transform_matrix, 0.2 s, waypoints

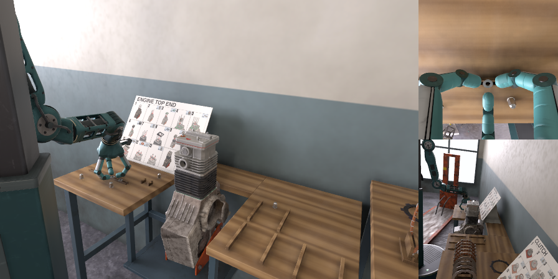R 393 -213 8, -1 0 -100, -99 -17 0, 26, tips 0 -21 137, 18 11 137, -19 11 137. Base. Camera -592 -230 485, 89 -33 -32, -34 -94 4
matrix: 0.168 -0.986 -0.005 0.393 -0.986 -0.168 0.003 -0.213 -0.003 0.005 -1.000 0.008; gripper: 0.026; thumb: 0.000 -0.021 0.137; index: 0.018 0.011 0.137; middle: -0.019 0.011 0.137
base: 0.000 0.000 0.000

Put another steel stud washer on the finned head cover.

matrix: 0.169 -0.986 -0.004 0.392 -0.986 -0.169 0.001 -0.213 -0.002 0.004 -1.000 0.005; thumb: 0.000 -0.021 0.136; index: 0.018 0.010 0.137; middle: -0.018 0.011 0.137
